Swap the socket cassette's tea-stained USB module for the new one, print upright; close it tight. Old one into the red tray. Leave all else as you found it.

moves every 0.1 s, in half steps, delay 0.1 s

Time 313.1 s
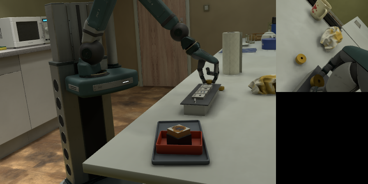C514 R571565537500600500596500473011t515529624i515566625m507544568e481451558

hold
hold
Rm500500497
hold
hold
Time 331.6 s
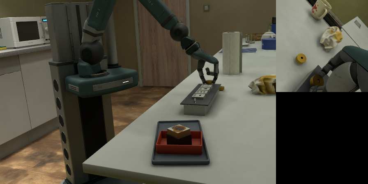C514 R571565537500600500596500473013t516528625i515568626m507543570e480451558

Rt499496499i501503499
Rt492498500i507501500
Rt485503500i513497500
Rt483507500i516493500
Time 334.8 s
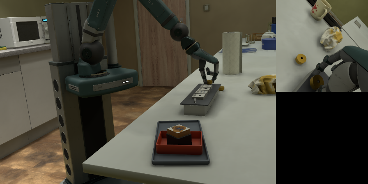C514 R571565537500600500596500473005t504533625i526563626m507543570e480451558

Rt512508497i493491496
Rt511509497i493490497
Rt511510497i494489497
hold
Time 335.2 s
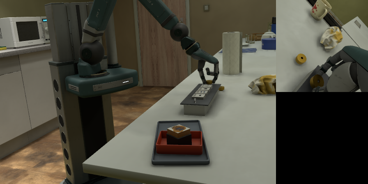C514 R571565537500600500596500473010t514529625i516566626m507543570e480451558

Rt504499500i497500500
Rt502496500i499503500
Rt501495500i499504500
Rt498496499i502503499
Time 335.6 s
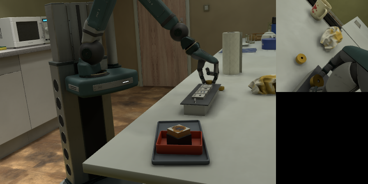C514 R571565537500600500596500473015t516526625i515569626m507543570e480451558

Rt491499499i509500499
Rt484504500i514496500
Rt483508500i515493500
Rt490509500i509492500
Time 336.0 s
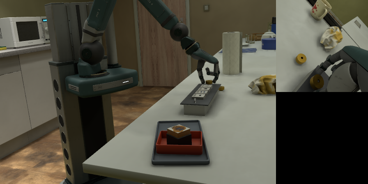C514 R571565537500600500596500473013t502527625i528567626m507543570e480451558

Rt500511499i501490499
Rt508512499i495488498
Rt510512499i493488497
Rt509506500i494491498
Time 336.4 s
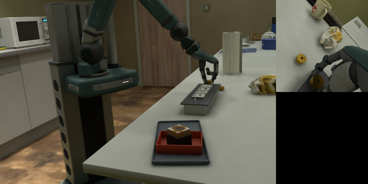C514 R571565537500600500596500473000t501536624i530560626m507543570e480451558

Rt510505499i494492497
Rt511505499i494492497
Rt511506498i493492496
Rt512507497i493491496
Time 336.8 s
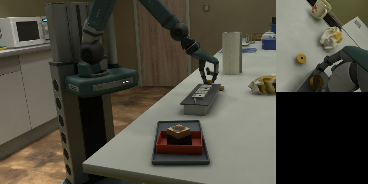C514 R571565537500600500596500473005t505533625i526563626m507543570e480451558

Rt512508497i493490496
Rt511510496i493489496
Rt510511497
Ri498488497
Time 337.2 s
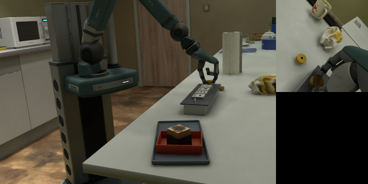C514 R571565537500600500596500473010t515529624i515566625m507543570e480451558

Rt503508498i500491498
Rt501500499i500499499
Rt501495500i499504500
hold
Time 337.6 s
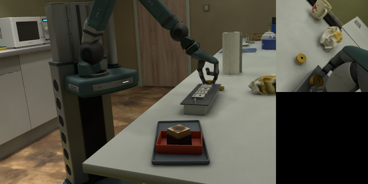C514 R571565537500600500596500473013t516527624i515568625m507543570e480451558

Rt500496500
Rt499498500i500501500
Ri501501500
Rt501500500i500499500
Rt499500500i501500500m500500502
Rm500499503
hold
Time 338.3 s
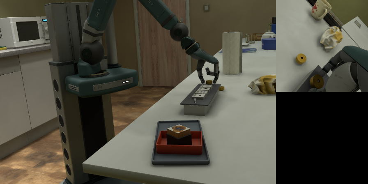C514 R571565537500600500596500473018t516524624i515570626m507543570e480451558

Rt500505500i500494500m499501503
hold
Ri500494500m500501502
Rt500504500i500499499
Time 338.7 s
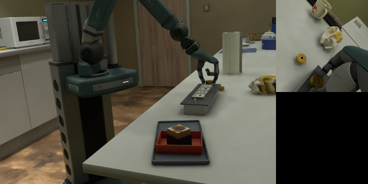C514 R571565537500600500596500473013t516528624i515567626m506543574e480451558

Rt500502499i501494498
Rt500506498i501490497m500500498
Rt500509498i501486497m500500497
Rt500509498i501487497
Rm500500497
Rm500500497
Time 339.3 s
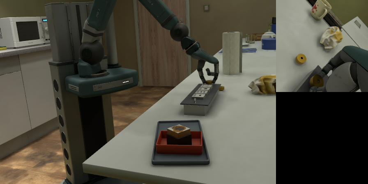C514 R571565537500600500596500473011t516528624i515566626m507544571e480451558

Rm500500497
Rm500500497
hold
Rm500500497
hold
Rm500500497
hold
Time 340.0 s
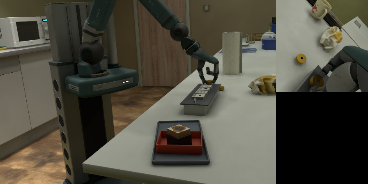C514 R571565537500600500596500473011t515528624i515566626m507544565e480451558

hold
Rm500501498
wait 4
Rt500506498i501494498m500500501
Rt500496500i500504500m500500502
Rt499495500i501505500m500500503
Rt493496500i506503500m500500503
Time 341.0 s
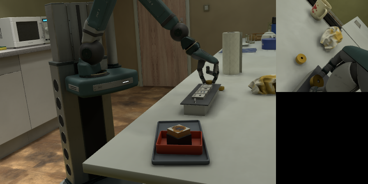C514 R571565537500600500596500473014t515527624i515568625m507545564e480451558

Rt487501500i512498500
Rt484506500i515494500m500500502
Rt488508500i511492500
Rt497509500i504491499m500500502
